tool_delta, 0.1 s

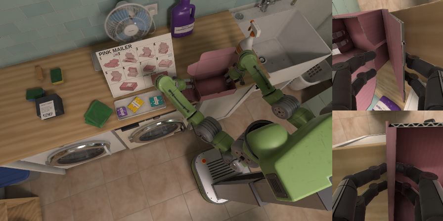R 433 1089 634, -2 100 7, -97 0 -25, 3, tips 18 -5 143, 18 13 144, -18 13 144, -18 -5 143. L 144 1037 561, 55 76 35, -80 60 -4, 40, tips 18 28 146, 18 -28 147, -18 -29 147, -18 29 147. Base. Camera 2021, 2 93 36, 100 -2 0

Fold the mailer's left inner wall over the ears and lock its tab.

R500500500500500500497t500520487i500471483m500468481r500531478 L494463497497501499501t500501500i500500500m500500500r500499500
